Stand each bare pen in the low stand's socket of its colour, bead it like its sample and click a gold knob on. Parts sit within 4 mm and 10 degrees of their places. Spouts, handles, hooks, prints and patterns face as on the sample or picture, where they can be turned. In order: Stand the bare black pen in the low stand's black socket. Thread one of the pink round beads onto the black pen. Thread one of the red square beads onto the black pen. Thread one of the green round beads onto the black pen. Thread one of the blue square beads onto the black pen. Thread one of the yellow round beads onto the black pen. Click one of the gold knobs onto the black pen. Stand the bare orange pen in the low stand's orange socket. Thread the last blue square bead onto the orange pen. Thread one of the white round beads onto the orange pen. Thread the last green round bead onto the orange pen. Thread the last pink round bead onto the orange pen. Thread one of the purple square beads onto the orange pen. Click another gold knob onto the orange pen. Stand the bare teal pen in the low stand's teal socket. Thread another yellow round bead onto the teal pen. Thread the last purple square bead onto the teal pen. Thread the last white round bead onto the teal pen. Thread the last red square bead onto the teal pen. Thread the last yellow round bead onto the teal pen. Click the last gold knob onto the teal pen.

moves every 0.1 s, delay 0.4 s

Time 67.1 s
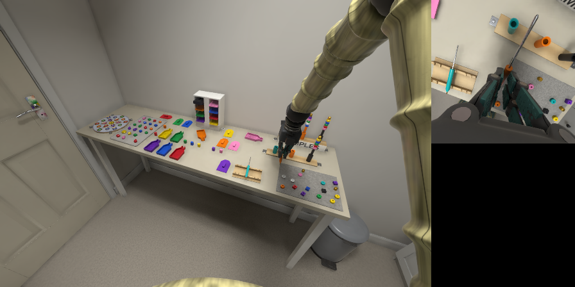C539 R584632405503598517597502476011e564486316

R522497510517503495500
R518499512518502495500
R515501514518501495500
R512504516517501495500
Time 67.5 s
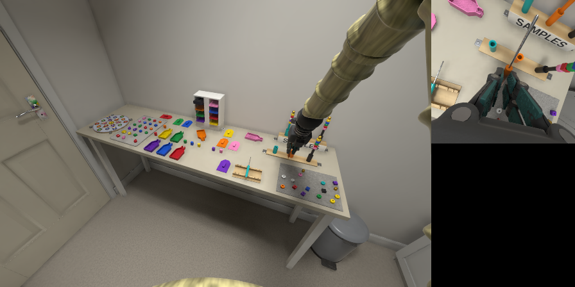C539 R595629409511590542597500474011e570483313

R508505517516501496500
R505506516512500497500e515515511
R504506514507500498500e512513509
R503503509503500499500e506508506
